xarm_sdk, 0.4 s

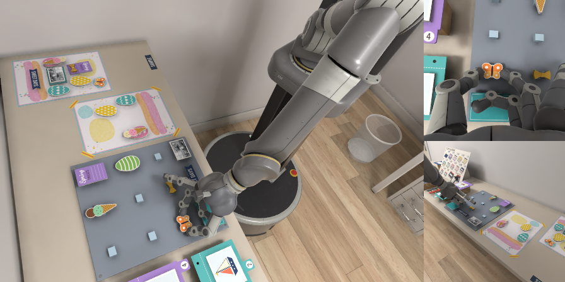R 652 83 852, 52 -21 -83, -34 -94 2, 33, tips 0 -35 176, 30 126 155, 0 22 179, -30 -25 119. Camera 916 242 1631, -52 -31 -80, -69 70 18
arm.set_servo_cartesian([651.8, 83.3, 851.9, 178.5, -34.0, -19.1])
arm.set_gripper_position(187)
arm.move_thumb(0.0, -34.6, 176.4)
arm.move_index(30.3, 126.5, 155.3)
arm.move_middle(0.0, 22.1, 178.9)
arm.move_ring(-30.3, -25.2, 118.8)

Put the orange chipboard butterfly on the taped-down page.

arm.set_servo_cartesian([651.7, 82.7, 873.0, 178.4, -34.1, -19.1])
arm.set_gripper_position(95)
arm.move_thumb(0.0, -28.3, 176.0)
arm.move_index(30.3, 126.4, 154.8)
arm.move_middle(0.0, 19.1, 177.9)
arm.move_ring(-30.3, -25.1, 118.7)
